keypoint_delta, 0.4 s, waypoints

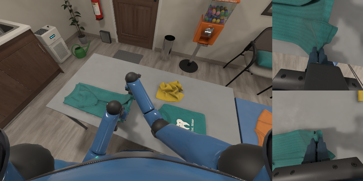R -22 716 455, 2 99 16, 94 3 -33, 8. L -94 716 265, 6 99 15, 94 0 -33, 8. Base. Head 0 56. Camera 1631, 0 83 56, 100 0 0

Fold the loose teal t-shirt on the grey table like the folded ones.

R490488502506501500498500503 L491488501496500504505500501 B500500500 E499500
